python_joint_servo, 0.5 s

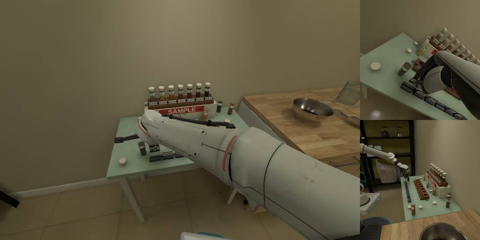R joints -48 -7 121 -46 40 43, 456 351 100, 7 2 -100, 95 31 7, 0, tips 21 55 177, 33 74 178, 9 75 178, -14 57 86, -30 56 78. Torso joints 355. Base. Head 7 38. Camera 26 169 614, 78 10 -62, 13 -99 0
arm.servo_j([-0.832, -0.130, 2.117, -0.799, 0.697, 0.758])
arm.gripper.move(0.000)
arm.move_thumb(0.021, 0.055, 0.177)
arm.move_index(0.033, 0.074, 0.178)
arm.move_middle(0.009, 0.075, 0.178)
arm.move_ring(-0.014, 0.057, 0.086)
arm.move_little(-0.030, 0.056, 0.078)
torso.move(0.355)
base.move(0.000, 0.000, 0.000)
head.move(0.131, 0.669)

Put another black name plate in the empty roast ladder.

arm.servo_j([-0.621, -0.043, 1.924, -0.614, 0.733, 0.352])
arm.move_thumb(0.024, 0.075, 0.170)
arm.move_index(0.030, 0.063, 0.174)
arm.move_middle(0.008, 0.066, 0.173)
arm.move_ring(-0.015, 0.058, 0.080)
arm.move_little(-0.030, 0.058, 0.074)
